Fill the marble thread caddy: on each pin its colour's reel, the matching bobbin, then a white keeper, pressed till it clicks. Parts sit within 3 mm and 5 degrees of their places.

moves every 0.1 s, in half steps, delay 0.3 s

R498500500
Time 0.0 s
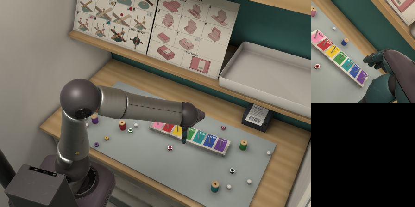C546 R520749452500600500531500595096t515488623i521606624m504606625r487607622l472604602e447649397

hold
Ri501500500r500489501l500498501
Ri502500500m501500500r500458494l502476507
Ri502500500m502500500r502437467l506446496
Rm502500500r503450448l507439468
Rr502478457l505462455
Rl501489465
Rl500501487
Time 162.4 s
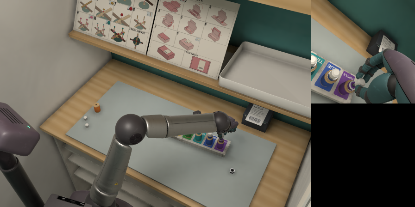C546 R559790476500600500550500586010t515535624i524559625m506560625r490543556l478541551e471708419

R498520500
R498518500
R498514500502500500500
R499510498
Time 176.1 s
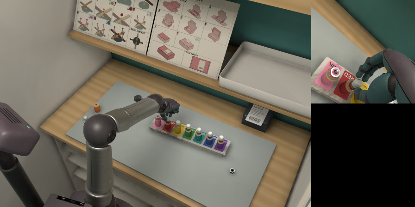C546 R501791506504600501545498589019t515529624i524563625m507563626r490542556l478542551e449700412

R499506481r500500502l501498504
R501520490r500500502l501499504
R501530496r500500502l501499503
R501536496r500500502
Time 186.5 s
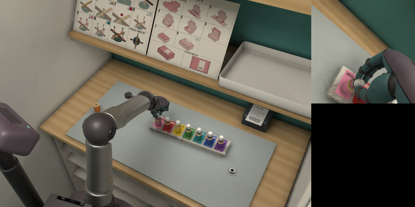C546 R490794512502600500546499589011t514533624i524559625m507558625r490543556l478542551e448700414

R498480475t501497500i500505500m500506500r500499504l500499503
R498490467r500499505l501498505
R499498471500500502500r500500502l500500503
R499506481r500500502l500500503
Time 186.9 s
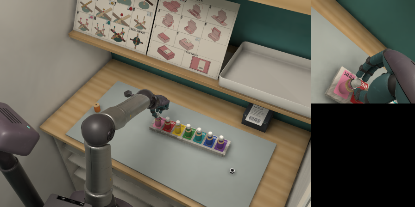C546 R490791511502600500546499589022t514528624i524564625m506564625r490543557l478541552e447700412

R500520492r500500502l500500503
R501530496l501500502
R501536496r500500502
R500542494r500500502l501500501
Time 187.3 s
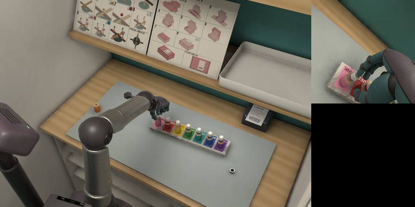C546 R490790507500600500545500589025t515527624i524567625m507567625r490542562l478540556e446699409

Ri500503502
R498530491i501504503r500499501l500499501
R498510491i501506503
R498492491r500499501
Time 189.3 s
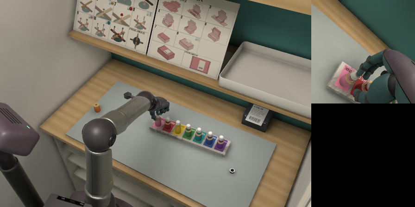C546 R489790507500600500545500589030t515525624i524569626m507570626r490540566l479539560e449699407

R455440402i500506498
R455446400
R456454404
R463470420
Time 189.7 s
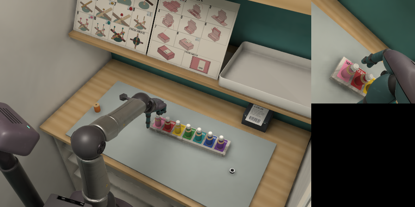C546 R485783498500600500545500589096t515490624i524601626m507604625r490540566l479539560e440698398

R470486439
R482498458
hold
hold
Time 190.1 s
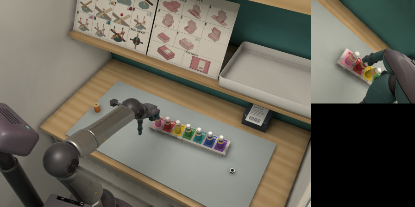C546 R478775482501600500545500589096t515488623i524605625m507606625r490540566l479539560e423699384

hold
hold
hold
hold
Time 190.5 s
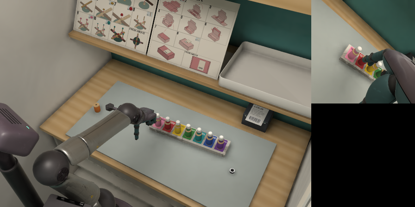C546 R476775477500600500545500589096t515488623i524605625m507606625r490540566l479539560e419701380

R502500500
hold
hold
hold
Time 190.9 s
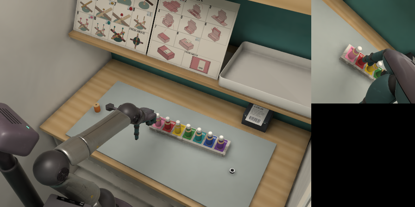C546 R476775477500600500545500589096t515488623i524605625m507606625r490540566l479539560e419701380

hold
hold
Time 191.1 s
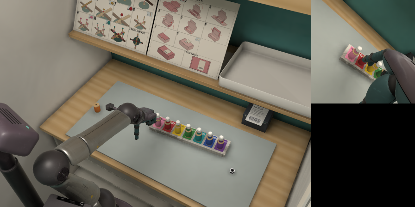C546 R476775477500600500545500589096t515488623i524605625m507606625r490540566l479539560e419701380

hold
hold
hold
hold
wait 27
done
